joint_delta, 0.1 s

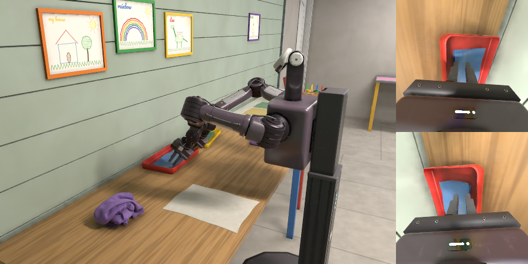R joints 106 25 -122 91 -46 -17 58, 646 -98 822, 58 6 -81, -81 -10 -59, 16. L joints 107 19 -121 92 -57 -21 79, 625 93 824, 58 7 -81, 80 10 59, 16. Torso joints 611. Base. Camera -292 1354 1486, 49 -81 -31, -86 -52 0

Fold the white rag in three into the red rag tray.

R527517519529460526515500 L528510518527461531516500
